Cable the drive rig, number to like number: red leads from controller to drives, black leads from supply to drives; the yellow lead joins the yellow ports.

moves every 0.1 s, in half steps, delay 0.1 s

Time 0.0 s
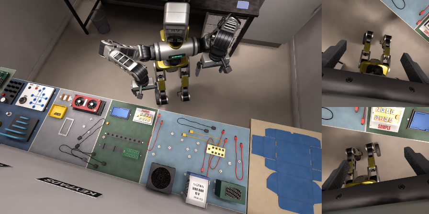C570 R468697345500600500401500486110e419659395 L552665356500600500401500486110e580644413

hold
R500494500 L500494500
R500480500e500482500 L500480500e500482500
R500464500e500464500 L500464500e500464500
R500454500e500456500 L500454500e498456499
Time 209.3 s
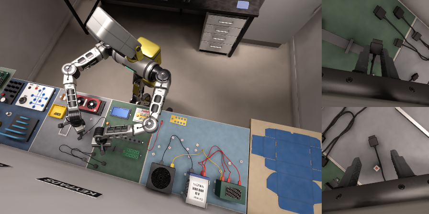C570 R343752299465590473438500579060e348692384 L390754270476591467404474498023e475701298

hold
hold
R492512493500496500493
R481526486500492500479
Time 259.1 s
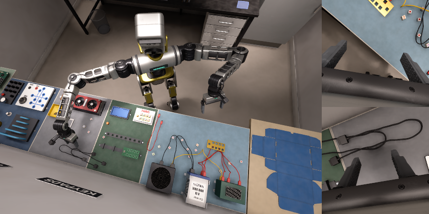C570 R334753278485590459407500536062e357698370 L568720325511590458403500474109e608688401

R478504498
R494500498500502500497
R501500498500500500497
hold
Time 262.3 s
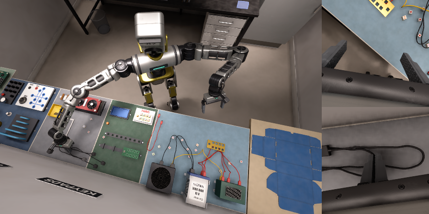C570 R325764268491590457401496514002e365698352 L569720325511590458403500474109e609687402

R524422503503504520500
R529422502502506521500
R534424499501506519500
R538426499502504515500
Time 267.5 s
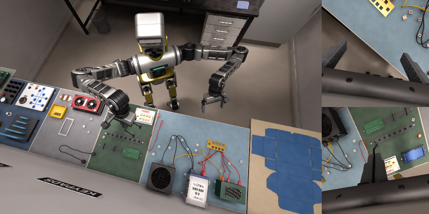C570 R449675292487596477409497542002e401647343 L569720325511590458403500474109e608688402

R571492527504506495500e547484495
R551494517504504495500
R530496511
R513498506501502498500
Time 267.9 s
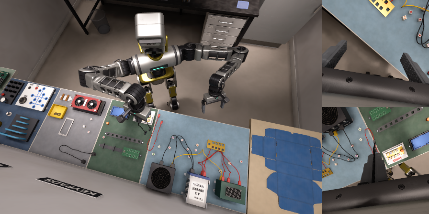C570 R465673297489597480411499546002e411643341 L569720325511590458403500474109e608688402

hold
hold
hold
hold
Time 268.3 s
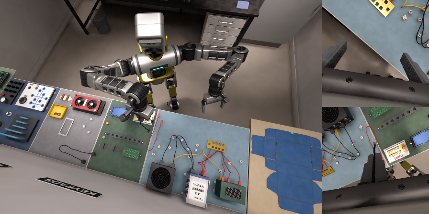C570 R467673298490597480412500547002e412643341 L569720325511590458403500474109e608688402

hold
hold
hold
hold
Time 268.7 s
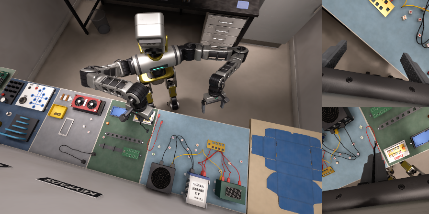C570 R467673298490597480412500547002e412643341 L569720325511590458403500474109e608688402

hold
hold
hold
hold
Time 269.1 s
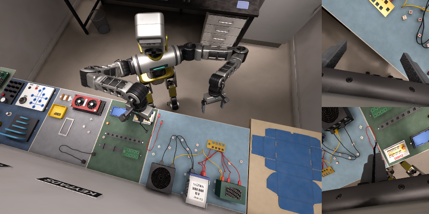C570 R467673298490597480412500547002e412643341 L569720325511590458403500474109e608688402

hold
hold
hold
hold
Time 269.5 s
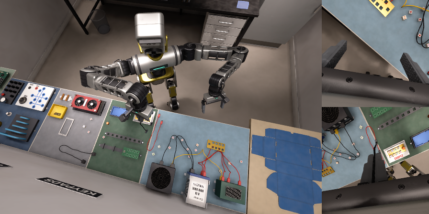C570 R467673298490597480412500547002e412643341 L569720325511590458403500474109e608688402

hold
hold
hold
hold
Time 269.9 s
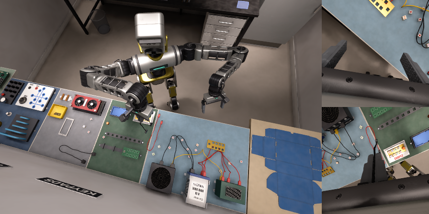C570 R467673298490597480412500547002e412643341 L569720325511590458403500474109e608688402

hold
B498500502
B491500509
R499498502 B479500520
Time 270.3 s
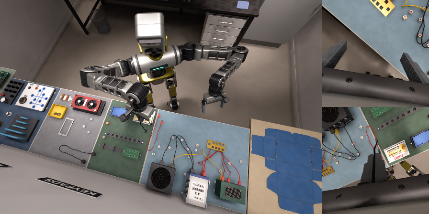C570 R467673298490598480411500546002e412643341 L569720326511590458403500474109e608688402

L501498504 B466499532
R500496506 L500498506498498499500 B455498543
L501498504 B447497551
B442497557
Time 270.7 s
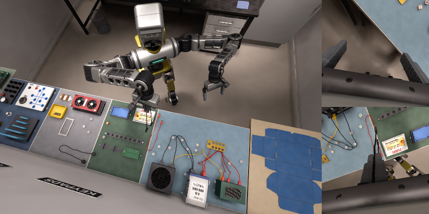C570 R475673313492598479407500537002e416643348 L573720352516590459407500463109e605688427

B438497560
R502500501 L499500502 B438497561
B440497559
B445497553
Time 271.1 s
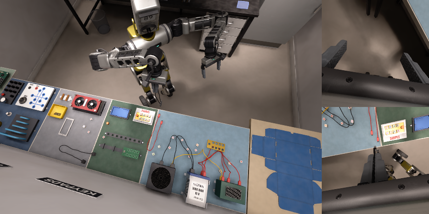C570 R485673340496597478402500519002e420643363 L574720396523590462416500446109e592688475

R499500498 B453497546
L499500498 B463498536
R499502496 B475499525
L501502496 B488500513
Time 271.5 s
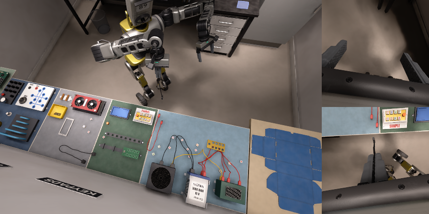C570 R488672359499597477400500506002e421643375 L569720427528590466423500436109e575688511

R499502496 L502502494 B501500506
B514500510
B526501521
R506502500 B537501532
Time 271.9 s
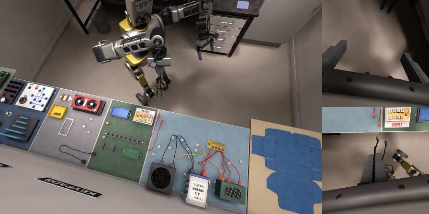C570 R492673359500597478400500503002e423643375 L572720429529590467425500433109e573688515

L504502501 B546502541
B554502548
B559503552
B562503555
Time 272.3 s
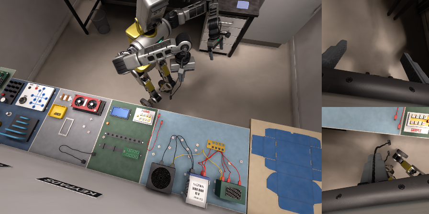C570 R522673350502597478401500490002e449643358 L592720430533590471435500424109e581688516

R502500501 B563504555
B561503553
B556503549
B548502543
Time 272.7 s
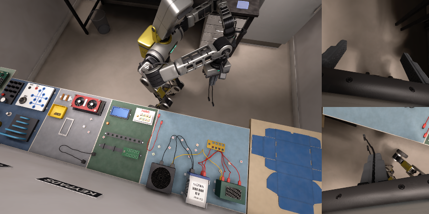C570 R562673344506597479404500473002e488643340 L617720435537590477448500414109e592688517

R498498501 B539502535
B529501526
B517500516
R494498498 L496498499 B506500504
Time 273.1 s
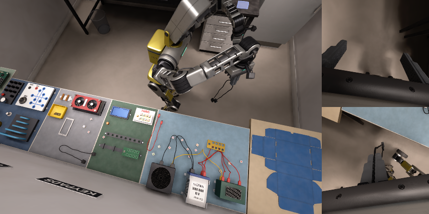C570 R585673345508598479407500464002e515643332 L631720440539590481457500410109e598688520

L496498499 B502500493
B503500482
B507500471
L501502496 B510499461
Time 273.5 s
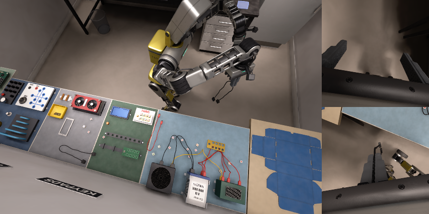C570 R583673341508597479406500467002e515643331 L632720435539590479454500411109e602688517

L501500496500502500500 B513499452
R499500498 B515499443
B517499436
B518499431
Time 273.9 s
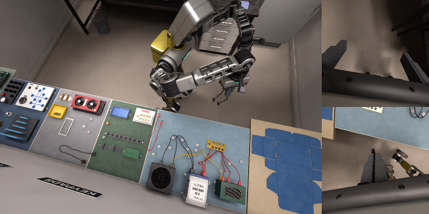C570 R573673327504597478402500482002e505643328 L636720412535590473440500420109e618688499

L498500499 B518499427
R498500499 L498500499 B519499424
B519499422
B519499422
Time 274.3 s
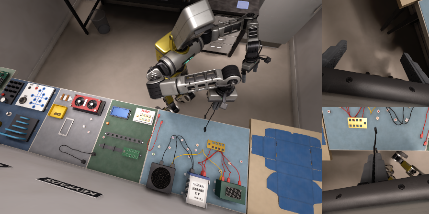C570 R554673310499597478400500505002e489643326 L635720378528590466423500436109e637688468

B519498425
B518498429
B517499434
B515500440
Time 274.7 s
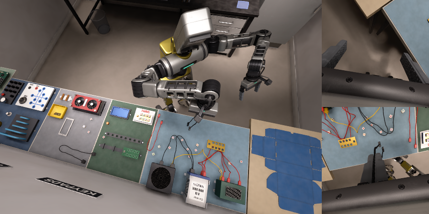C570 R532673297494598479404500527002e472643327 L626720345520590461411500455109e649688432

B513500448
R502500501 B511499457
B508499467
L501500502 B506500477
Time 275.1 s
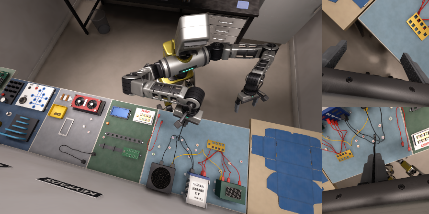C570 R516673291491597480409500541002e461643331 L617720325514590458405500468109e652688405

B503500488
R504498501 L503500503
hold
hold
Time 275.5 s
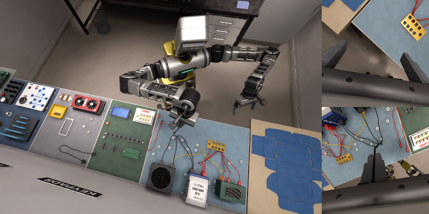C570 R513673290490597480410500544002e458643332 L615720321512590458404500472109e652688399

hold
hold
hold
hold
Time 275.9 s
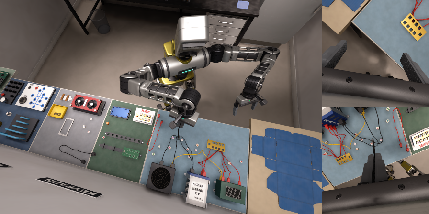C570 R513673291490597480410500544002e458643332 L615720321512590458404500472109e652688399

hold
hold
R508500500499500498500
R520502502497500495500
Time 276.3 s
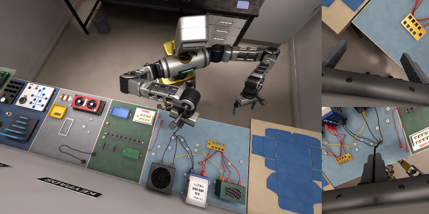C570 R513673290490597480410500544002e458643332 L615720321512590458404500472109e652688399

R537502501496498493500
R550504500497498489500
R560504501496498486500
R564504502494498486500
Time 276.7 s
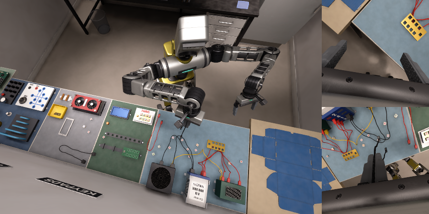C570 R522673291497597477410507543002e461643331 L615720321512590458404500471109e652688399

R566504503492498485500e525496499
R566504501492498483500e525496501
R566504503494496484500
R566504503494496484500
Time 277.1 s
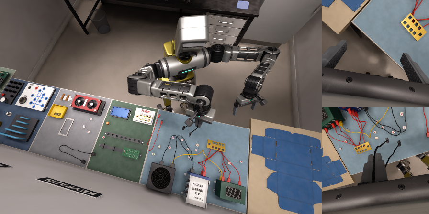C570 R537674291509596472411520541002e467643331 L615720321512590458404500472109e652688399

R566504501492498483500
R566504501492498485500
R566504501494498486500
R566502503494498484500e531500501
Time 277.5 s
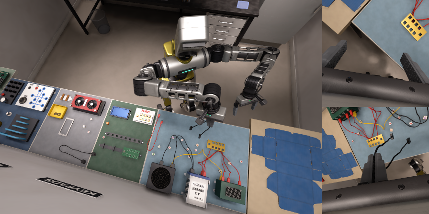C570 R552675291520592467413532538002e473644329 L615720321512590458404500472109e652688399

R566502503494496484500e529498502
R566502503492496485500e531502501
R566504501492498485500e532506499
R566504501494498484500e531506501
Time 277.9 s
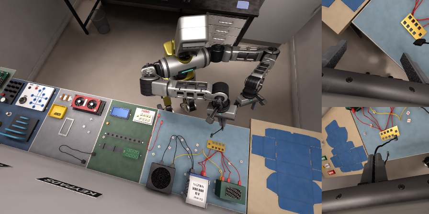C570 R566676292531588463417544534002e480644329 L615720321512590458404500472109e652688399

R566502503494498484500
R564504502494498486500
R560508503494498486500
R551514503494498486500
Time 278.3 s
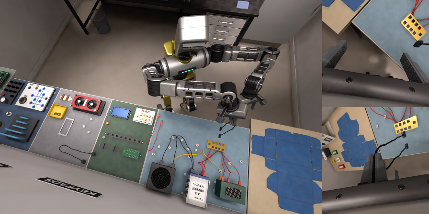C570 R581677292541582460422554531002e488645329 L615720321512590458404500471109e652688399

R537528502495498490500
R520542502497498495500
R506554502e494508492
R498562501e490506491
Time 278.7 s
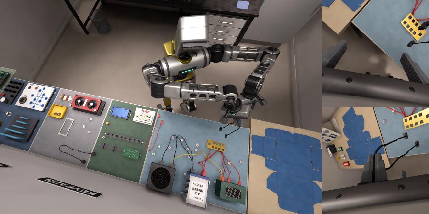C570 R588684292547578458425560528002e491648328 L615720321512590458404500472109e652688399

R493564504e489508488
R488558505e491508489
R493534502
R498510501
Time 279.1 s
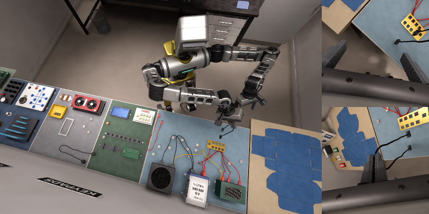C570 R586697293547578459425560528002e489650326 L615720321512590458404500472109e652688399

R500500500502500501500
hold
hold
hold
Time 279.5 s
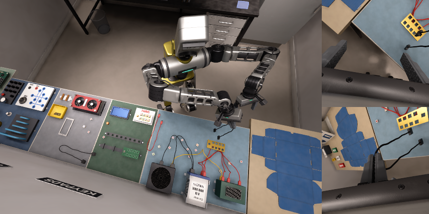C570 R586697293547579459425559529002e489650325 L615720321512590458404500472109e652688399

R483520508501500504500
R466538515504502509500
R455540520507502512500
R449536525508502517500
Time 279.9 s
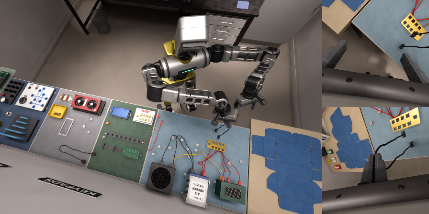C570 R581703295543581460423556530002e487650325 L615720321512590458404500472109e652688399

R445538525508500521500
R445540525510500524500e487496502
R445542525513500527500e494498500
R445542525514500531500e501502498
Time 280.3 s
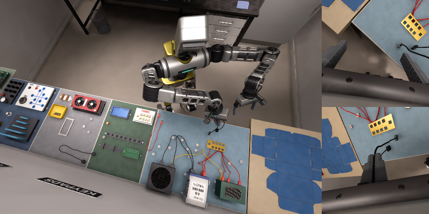C570 R569711301529589466415541534002e483649325 L615720321512590458404500472109e652688399

R443544525515498534500
R442546527515498534500
R440550528513498533500
R440554528513496535500
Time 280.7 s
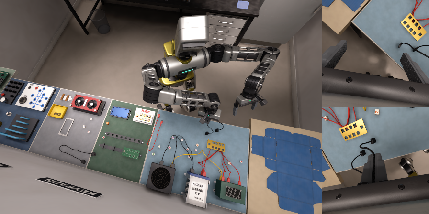C570 R557721307506597477408515536002e483651324 L615720321512590458404500472109e652688399

R437560530513494533500
R437564530512494531500e509514492
R438566528508494523500e504512493
R443564525504492516500
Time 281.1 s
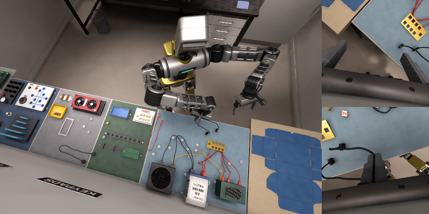C570 R543734313484598485406489532002e485654322 L615720321512590458404500472109e652688399

R448564522503492505500
R452564521501492496500
R456562521498490491500
R458560521496490491500
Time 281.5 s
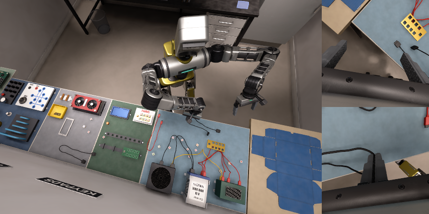C570 R531749318483597485404487526002e481657319 L615720321512590458404500472109e652688399

R461558520498492491500e479510492
R466552517498494491500e482512491
R471546512498494491500e478526483
R474540511498494491500e469540478
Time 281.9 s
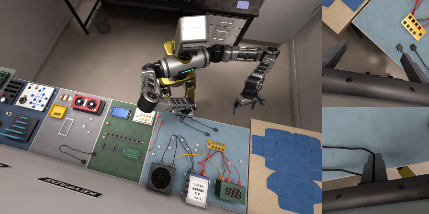C570 R523761322490598482402494520002e476660317 L615720321512590458404500472109e652688399

R476536510500496494500e467546478
R481532509500496494500e468546482
R488524507499496496500e475540486
R493514504499498498500e482528491
